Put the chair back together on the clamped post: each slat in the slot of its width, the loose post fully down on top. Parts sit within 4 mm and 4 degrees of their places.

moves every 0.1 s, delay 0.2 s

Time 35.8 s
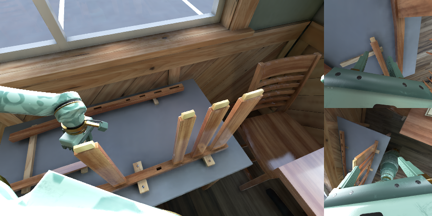C553 R596562301477596514575527440110e634523227 L428642305488597481482479404053e379547295 E517553

L483510494504488515500
L486508494504488515500
L487506495504488515500
L489506496504489515500
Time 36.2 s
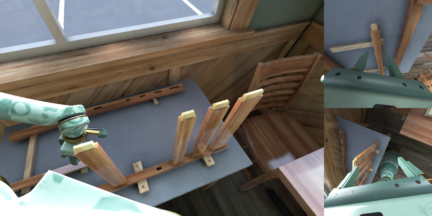C553 R596562301477596514575527440110e634523227 L420647302470594484502484401053e382551297 E517553

L490506496504489515500
L490507496503489514500e516509514
L488510496503491512500
L487514495502493509500
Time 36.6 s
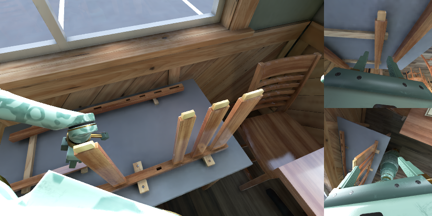C553 R596562301477596514575527440110e634523227 L415650300452586483522493403053e387555302 E517553

L486516494501495506500
L487514495
L490512496501499501500
L495507498
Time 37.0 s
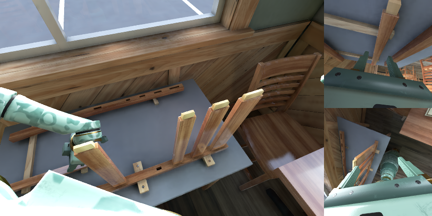C553 R596562301477596514575527440110e634523227 L410655298443579479533499406053e391559305 E517553

hold
hold
hold
L496504498
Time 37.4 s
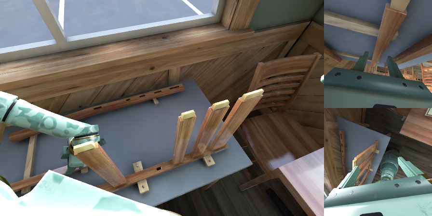C553 R596562301477596514575527440110e634523227 L407659297442579479534500406053e391561304 E517553

L491509496
L487516493499501500500
L484519493
L485519493
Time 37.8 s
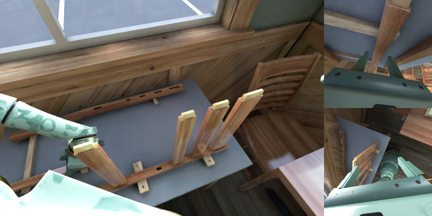C553 R596562301477596514575527440110e634523227 L405661296442579479534500406053e391562303 E517553

L487516495
L491511497
L495506498
L498503498
